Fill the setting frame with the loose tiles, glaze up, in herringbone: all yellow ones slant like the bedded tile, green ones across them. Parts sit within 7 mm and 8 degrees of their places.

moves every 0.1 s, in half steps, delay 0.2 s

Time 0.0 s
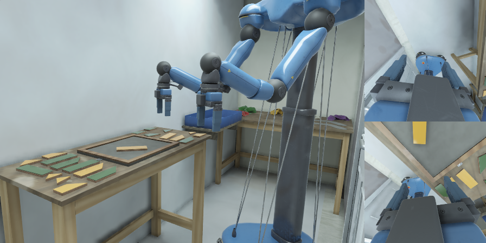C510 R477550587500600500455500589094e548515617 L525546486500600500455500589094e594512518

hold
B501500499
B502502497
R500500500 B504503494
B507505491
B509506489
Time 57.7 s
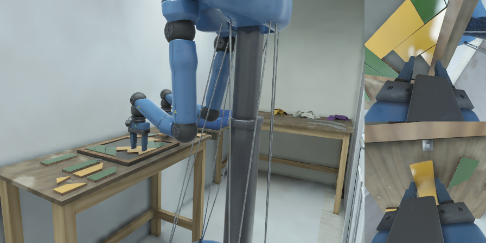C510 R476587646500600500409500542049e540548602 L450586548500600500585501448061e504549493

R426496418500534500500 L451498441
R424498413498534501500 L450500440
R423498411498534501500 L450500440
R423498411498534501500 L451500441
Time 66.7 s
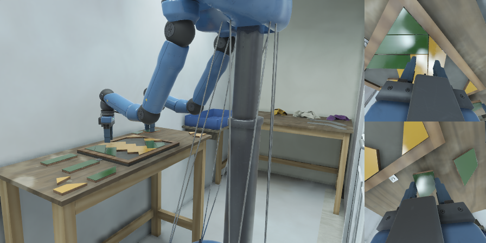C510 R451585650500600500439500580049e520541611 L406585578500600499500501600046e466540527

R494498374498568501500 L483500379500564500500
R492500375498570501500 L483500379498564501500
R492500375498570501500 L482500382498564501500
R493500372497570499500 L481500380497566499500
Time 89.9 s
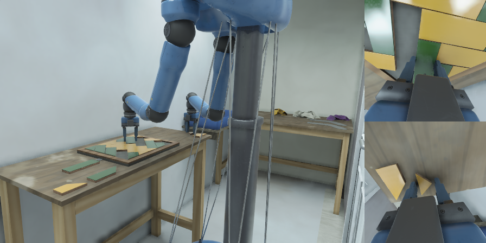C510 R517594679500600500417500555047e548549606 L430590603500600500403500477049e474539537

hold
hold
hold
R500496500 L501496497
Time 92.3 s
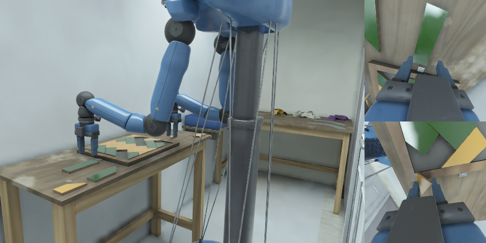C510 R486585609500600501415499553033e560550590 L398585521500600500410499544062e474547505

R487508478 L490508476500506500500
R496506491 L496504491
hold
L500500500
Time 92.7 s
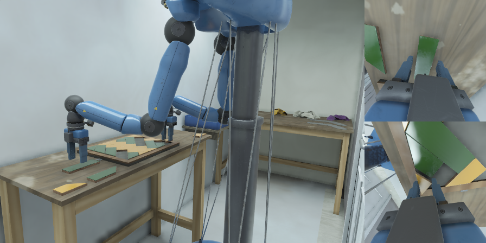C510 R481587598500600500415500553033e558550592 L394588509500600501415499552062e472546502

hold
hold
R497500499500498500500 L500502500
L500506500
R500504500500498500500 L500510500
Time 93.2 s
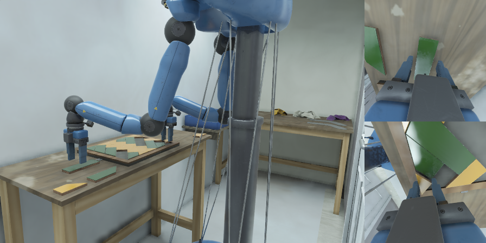C510 R481587598500600500415500553033e558550592 L393588509500600500415500552062e471546502

R500508500 L500512500
R500508500 L500514500
R502508499 L500514500
R502508499 L500514500
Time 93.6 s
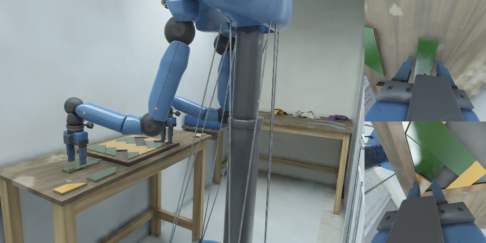C510 R481588598500600500414500551033e558550592 L393590509500600500415500552062e472546502

R499506498 L500512500
R499504498 L500510500
R501500497 L500506500
R501500497
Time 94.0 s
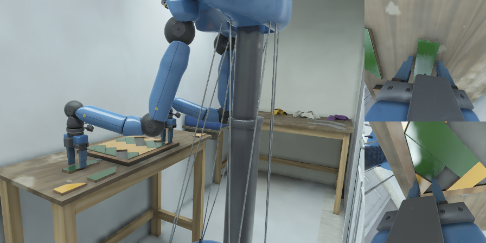C510 R481590598500600500414500551033e559550592 L393593509500600500415500552062e472546502

hold
hold
hold
R500498500500500500510 L500500500500500500477
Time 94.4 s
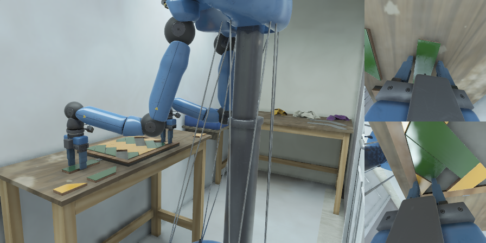C510 R481590597500600500414500551033e559550592 L393594509500600500415500552062e472546502

R500498500500500500508
hold
hold
hold
hold
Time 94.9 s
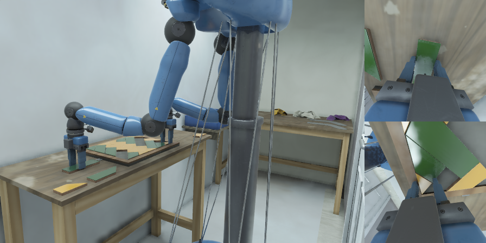C510 R481590597500600500414500551041e559550592 L393594509500600500415500552049e472546502

R500498500 L500494500
R501494502 L500488500
R505486506500500500521 L503478501
R511480513 L504468505500498500500
R522480527 L511462519500494500500
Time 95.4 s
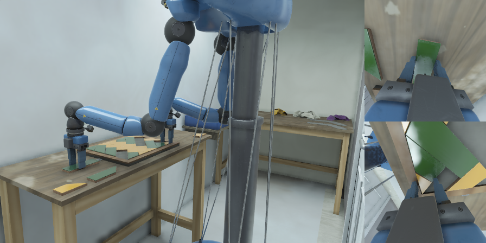C510 R481590598500600500414500551041e559550592 L393593509500600500415500552049e472546502

R533480544 L524464540500490500500
R545484560 L541474565500484500500
R552492570 L553484585500478500500
R558498576 L562492599499474498500
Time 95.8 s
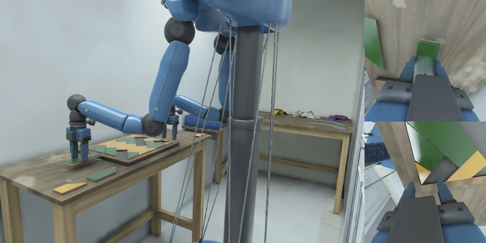C510 R486585605500600500414500551062e563549590 L397585515499600500412499547049e475547504

R558500578 L565498606502472499500
R558500578 L567500610502472499500
R557500579 L567500610502472499500
R557500579 L568500611502470499500
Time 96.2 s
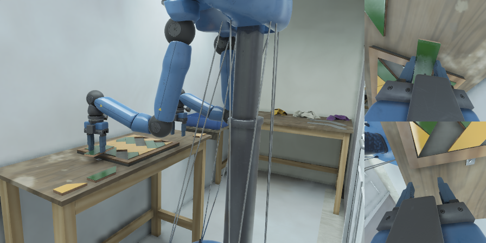C510 R499584622499600499414500552062e566549584 L411584537499600499404499529049e482548508

R557500579502498499500 L568500611502470499500
R559500580 L568498611502470499500
R559502580 L566498612502472499500
R556504577 L565502611502472499500
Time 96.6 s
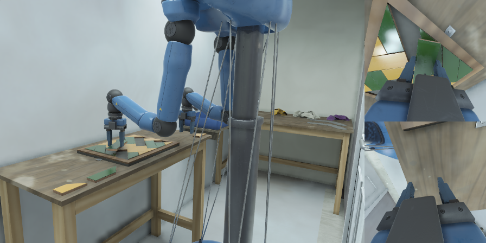C510 R510584637499600499414500551062e563549582 L424584558499600499400500509049e484548511

R553508576 L563506605502472499500
R548512566 L556508591500476500500
R538514550 L544510572500482500500
R524512535 L529508550502486499500
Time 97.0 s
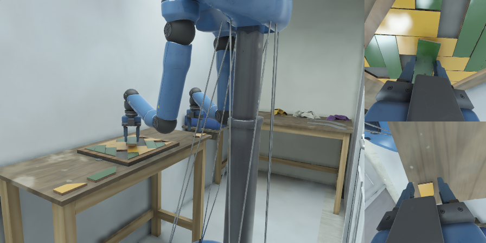C510 R523585654499600499414500551062e557550585 L438585582500600499401500488049e483547520

R513508518 L515506526
R506504508 L505502511
L501500502
hold
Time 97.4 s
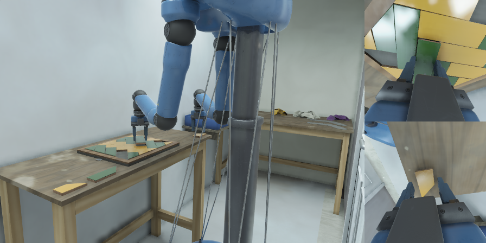C510 R529588662500600500414500551062e555550589 L446587594500600499403500477049e483545526

hold
hold
R500502500 L500500500500498500500
R500504500 L500502500
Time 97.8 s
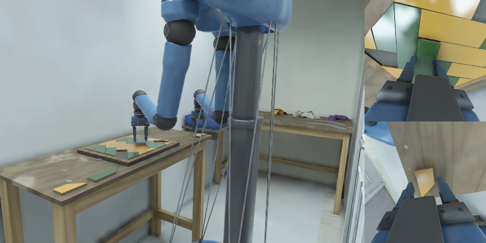C510 R529588662500600500414500551062e555550589 L446587594500600499403500478049e483545526

R500508500 L500504500
R500512500 L500506500
R500514500500502500500 L502508499
R500516500 L502508499
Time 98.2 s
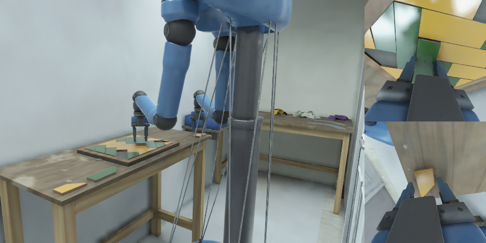C510 R529590662500600500414500551062e555550589 L446588594500600499403500477049e483545526

R500514500 L500506500
R500512500 L499506498
R500510500
R500506500
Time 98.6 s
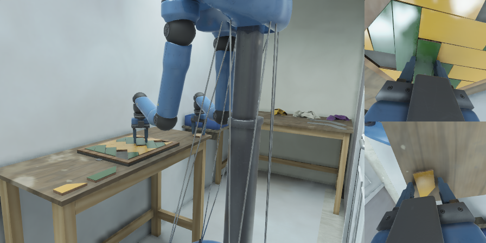C510 R529593662500600500414500552062e555550588 L446590594500600499403500477049e483545526

L502498499
hold
hold
hold
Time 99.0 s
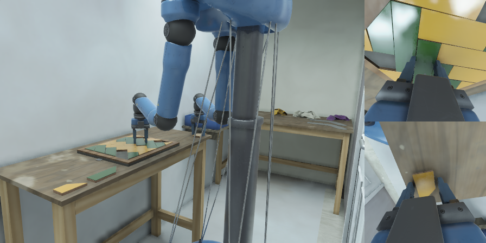C510 R529594662500600500414500551062e555550588 L446590594500600499403500477049e484545525

R499500498500500500477 L500498500500498500510
L500498500500498500508
hold
hold
hold
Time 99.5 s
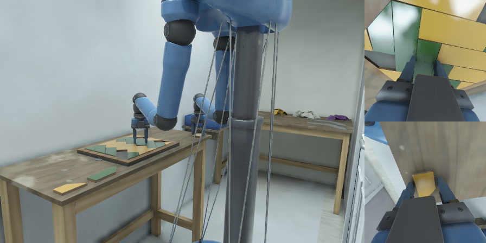C510 R529594662500600500414500551062e555550588 L446590594500600499403500476049e484545525

hold
hold
hold
R502494499 L500498500
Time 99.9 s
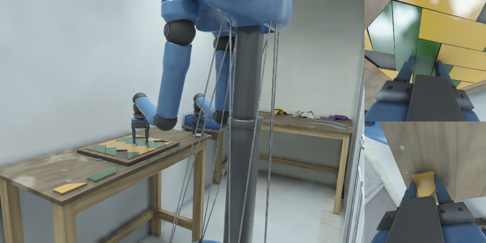C510 R529594662500600500414500551049e555550588 L446590594500600499403500476057e483545525

R502488499 L499494498
R497478499 L498486492500502500505
R493468499500502500500 L497480477500506500500
R480464492500506500500 L491480455500510500500
R460466482500510500500 L484480427500516500500
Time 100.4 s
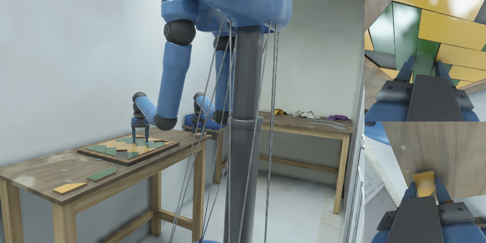C510 R529592662500600500414500552049e555550588 L446589593500600499403500476057e483545525

R437474471500516500500 L481484402500520500500
R414484460500522500500 L479492385500524500500
R397492454500526500500 L478498377500528500500
R389498452499528503500 L476500374500528500500
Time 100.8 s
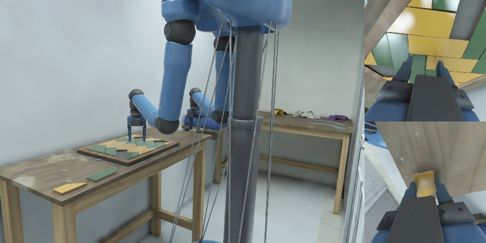C510 R520585659500600500419500558049e555550590 L443584578500600500401500488062e487548515

R387500451499530503500 L476500374498526501500
R385500452498530501500 L476500374498528501500
R385500452498530501500 L476500374498528501500
R385500452498530501500 L474502375498528501500
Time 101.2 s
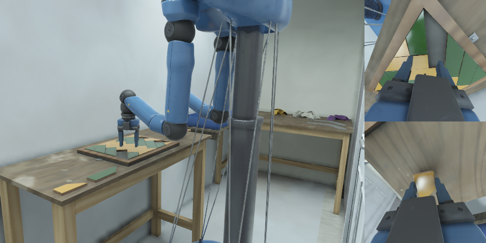C510 R496584648500600501433499574049e551550595 L437584551500600501400500508062e496550501

R384500450501530502500 L474502375498528501500
R384500450501530502500 L475502372497528499500
R388502453498528501500 L475504376498526501500
R391506455498528501500 L477510380498526501500
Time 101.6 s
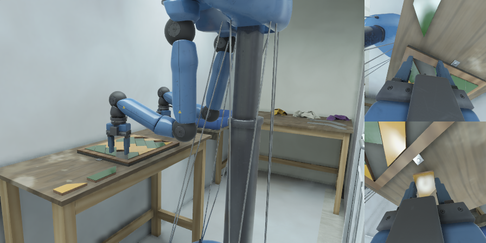C510 R468584636500600501454499589049e534547601 L431584520500600501405499532062e505549498

R405508460501524502500 L479514394498522501500
R426510467501520502500 L482514418498518501500
R450508480499514503500 L488512444497512499500
R473506491 L493510468497506499500
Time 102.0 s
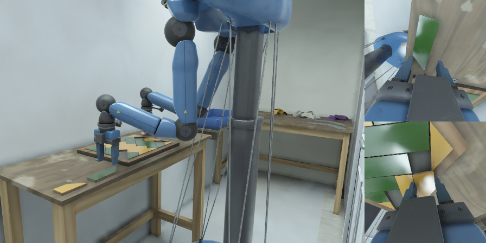C510 R448586627501600501470499595049e522543603 L427586498500600501412499547062e504550500

R489504496500502500500 L498506487
L501502497498502501500
L500500500
hold
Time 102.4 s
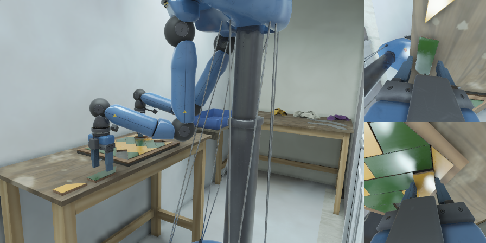C510 R440587624500600501476500597049e516541603 L425588489500600500415500552062e502550501

hold
L500504500
R500500500 L500508500
R502504499 L500512500
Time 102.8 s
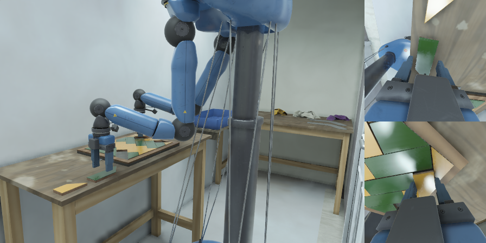C510 R440587624500600501476499597049e516541603 L425588489500600500415500553062e502550501

R502506499 L500516500
R500508500 L500518500
R500508500 L500516500
R500508500 L500512500
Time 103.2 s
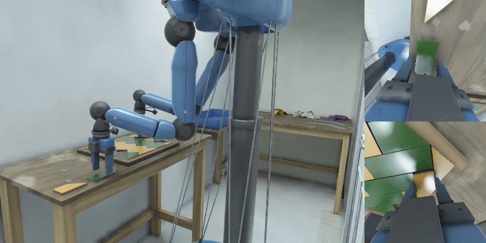C510 R441588624500600501476499597049e517541602 L425591490500600500415500553062e502550501

R500506500 L499508498
R501502502
hold
R502500499 L500500500
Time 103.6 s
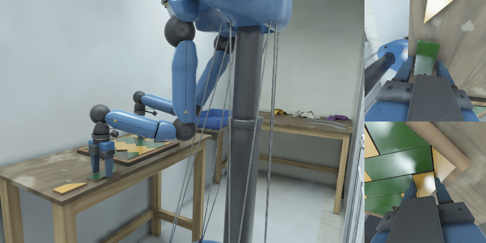C510 R440590624500600501476499597049e517541602 L425594489500600500415500553062e503550501

hold
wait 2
R500498500500500500510 L502500499500498500477
R500498500500500500508
hold
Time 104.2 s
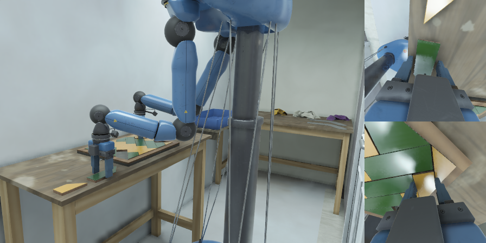C510 R441590624500600501476499597049e517541602 L425594489500600500415500552062e503550501

hold
R500500500
hold
R500498500 L501494502
